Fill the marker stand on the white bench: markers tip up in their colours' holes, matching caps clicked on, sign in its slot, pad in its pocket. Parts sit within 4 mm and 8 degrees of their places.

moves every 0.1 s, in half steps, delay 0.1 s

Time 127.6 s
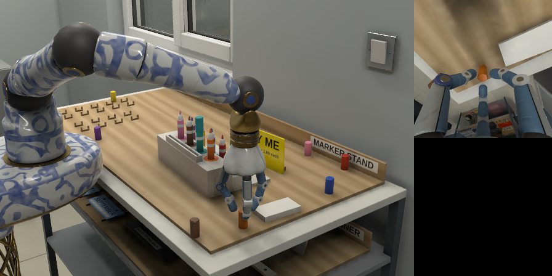C521 R517639498500600500590500455029t500478647i520511647m480511647e440548488

R500512500t500505500i496497500m504497500
R500506500t500505500i496497500m505498500
Rt500505500i496497500m505498500
Rt500506500i495497500m505498500
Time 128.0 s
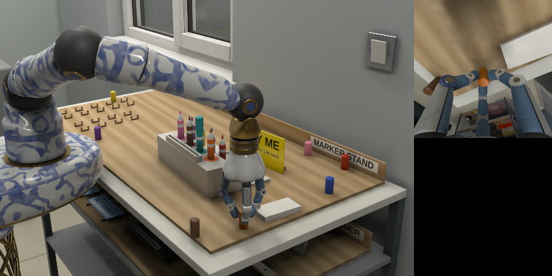C521 R517641498500600500590500456018t500484647i516509647m485509647e440550487

Rt500504498i495497498m505497498
Rt500511493i486492491m514492491
Rt500517489i477487484m522487484
Rt500519489i476486483m523487483
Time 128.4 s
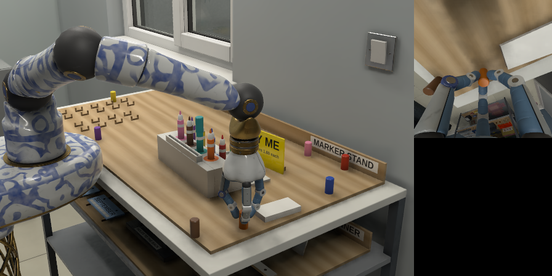C521 R517641498500600500590500456014t500486646i514508647m487507646e440550487

R500498500i477487484m523488484
R500486500m523488485
R499472502t500517491
R495454513
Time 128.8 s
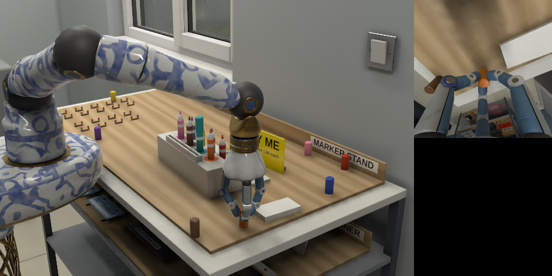C521 R517640498500600500590500455013t500487646i514508646m487507646e440550487

R492440529
R485432548
R481428563
R477430575
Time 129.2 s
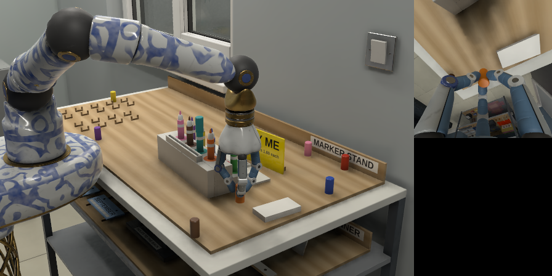C521 R514627506500600500590499455013t500487646i514508646m487507646e437542490

R475434580
R475438580
R474440582
R475440585
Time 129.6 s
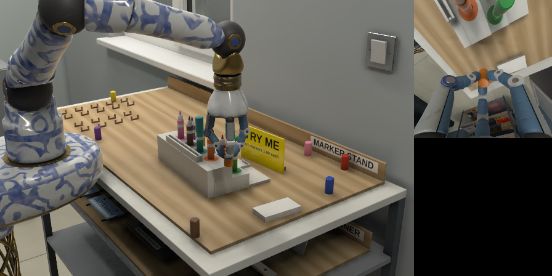C521 R508611524501600500590499455013t500487646i514508646m487507646e433529498

R475442587
R474448588
R475456585
R480476567
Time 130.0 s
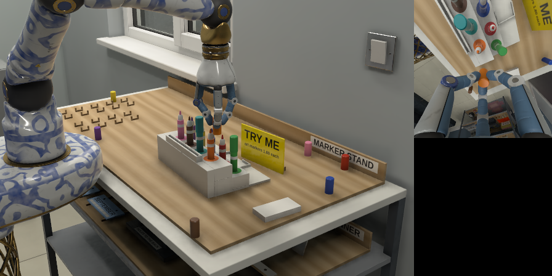C521 R503601541501600500590499456013t500487646i514508646m487507646e431522504

R485496546
R494508521
R499510508m524489485
R500506500
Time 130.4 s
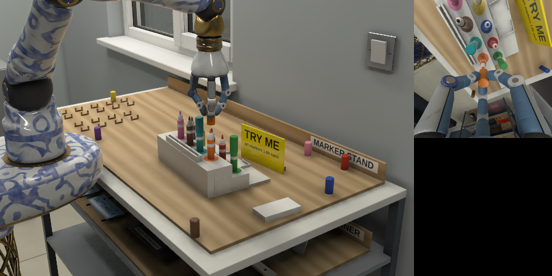C521 R501600549500600500590500455013t500487646i514508646m487507646e431520508

hold
R500502500
R500502500
hold
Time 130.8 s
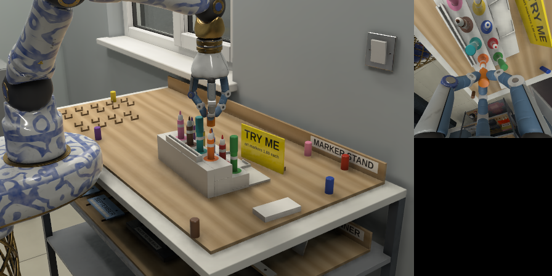C521 R501601549500600500590500456013t500487646i514507646m487507646e432520508

hold
hold
R498508499503500499500
R497518497
R497524497503500499500
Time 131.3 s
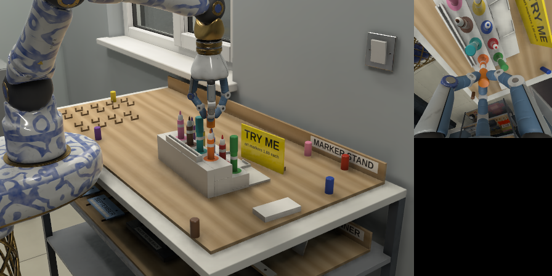C521 R500602549501600501590500456013t500487646i514507646m487507646e432520507

R498526499
R500526500
R500526500
R500522500i476488485
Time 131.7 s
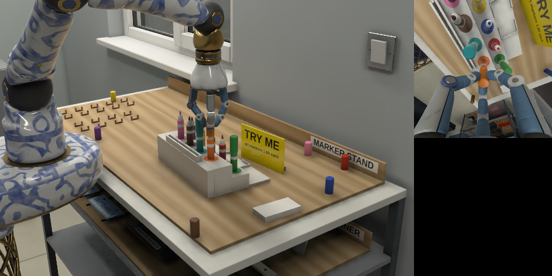C521 R500607549501600502590500456013t500487646i514507646m487507646e433522506

R500518500
R500512500
hold
R501500498500500500500
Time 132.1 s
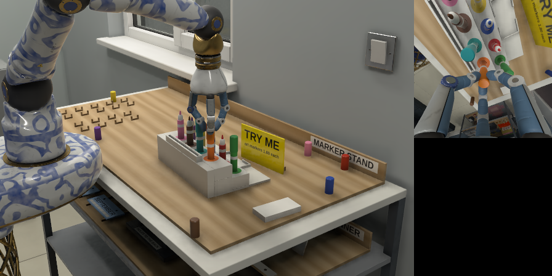C521 R500609549501600502590500456013t500487646i514508646m487507646e434523506

R498488499
R500484500
R500482500
R500488500
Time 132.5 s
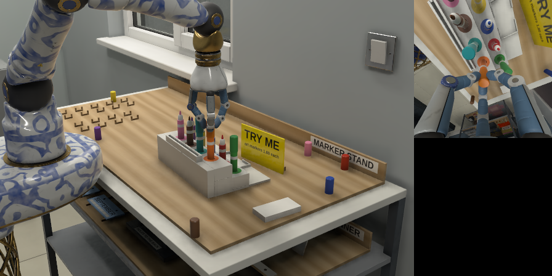C521 R500607549501600502590500456013t500487646i514508646m487507646e433522506

hold
hold
hold
R500512500t500508496i487494493m513494493
R500522500t500499500i499500500m501500500
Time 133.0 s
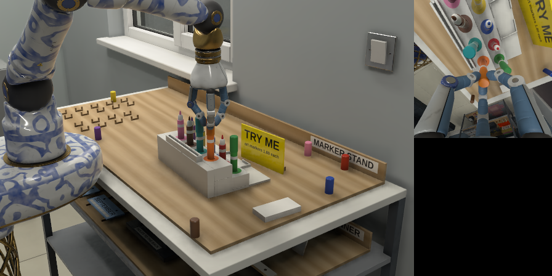C521 R500606549501600502590500456013t500487646i514508646m487507646e432522506

R500516500i501500500m499500500
Rt500499500i501500500m499501500
Rt500499500i501501500m499501500
R500496500t500498500i502501500m498501500
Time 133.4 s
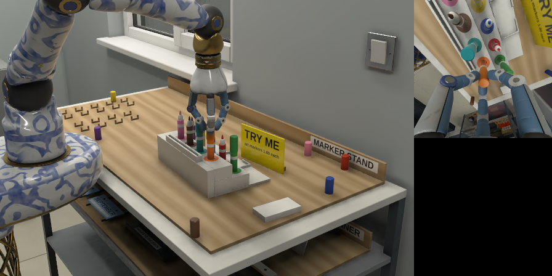C521 R500609549501600502590500456017t500485646i516509647m485508647e433523505

R500480500t500490500i508505500m492505500
R498468495t500489500
R494470470500502500500
R490484441500506500500i502501500
